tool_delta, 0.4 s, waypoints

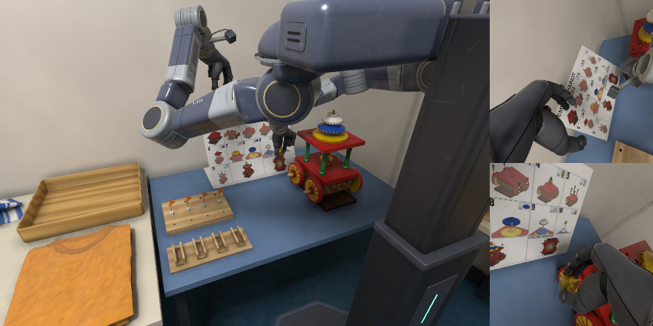R 131 485 932, 0 100 1, 47 0 88, 24, tips 15 26 124, 24 64 125, 7 65 126, -10 42 57, -22 41 52. L -81 221 885, 0 100 0, -41 0 -91, 54, tips 15 -12 125, 24 -81 126, 6 -81 126, -10 -40 66, -22 -39 60. Base. Camera 625, -1 49 87, 100 2 0

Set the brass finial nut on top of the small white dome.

R464519408501500478485t501513497i499495498m500493497r500500500l500500500 L500500500500500500499t500500500i500501500r500500500l500501500 B500500500
